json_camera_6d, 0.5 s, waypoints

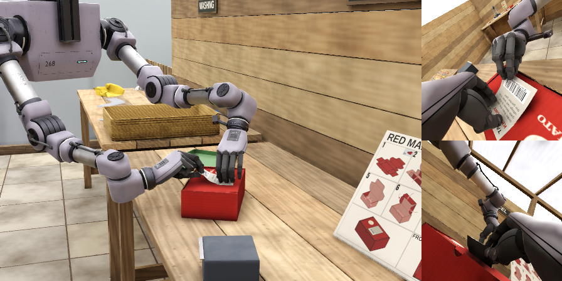R -38 90 1419, 84 34 43, 40 -92 -5, 0, tips 15 40 124, 21 55 125, 5 55 125, -12 43 56, -28 40 50. L 43 104 1431, -2 98 21, 32 -19 93, 27, tips 17 -26 125, 22 -68 125, 5 -68 125, -13 -68 122, -33 -69 109. Base. Camera 523, 1 -97 -23
{"right": {"position": [-0.038, 0.090, 1.419], "rotation": [-0.381, -0.212, 0.900, 0.396, -0.917, -0.048], "gripper": 0.000, "thumb": [0.015, 0.040, 0.124], "index": [0.021, 0.055, 0.125], "middle": [0.005, 0.055, 0.125], "ring": [-0.012, 0.043, 0.056], "little": [-0.028, 0.040, 0.050]}, "left": {"position": [0.043, 0.104, 1.431], "rotation": [-0.947, -0.082, 0.311, 0.321, -0.191, 0.928], "gripper": 0.027, "thumb": [0.017, -0.026, 0.125], "index": [0.022, -0.068, 0.125], "middle": [0.005, -0.068, 0.125], "ring": [-0.013, -0.068, 0.122], "little": [-0.033, -0.069, 0.109]}, "base": [0.000, 0.000, 0.000]}

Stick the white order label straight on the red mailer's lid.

{"right": {"position": [-0.039, 0.090, 1.419], "rotation": [-0.381, -0.212, 0.900, 0.397, -0.917, -0.048], "gripper": 0.025, "thumb": [0.016, 0.024, 0.123], "index": [0.022, 0.064, 0.125], "middle": [0.005, 0.064, 0.125], "ring": [-0.012, 0.040, 0.064], "little": [-0.027, 0.038, 0.058]}, "left": {"position": [0.040, 0.113, 1.435], "rotation": [-0.946, -0.084, 0.314, 0.324, -0.178, 0.929], "gripper": 0.026, "thumb": [0.009, -0.027, 0.124], "index": [0.022, -0.068, 0.125], "middle": [0.005, -0.068, 0.126], "ring": [-0.013, -0.067, 0.122], "little": [-0.032, -0.068, 0.109]}, "base": [0.000, 0.000, 0.000]}
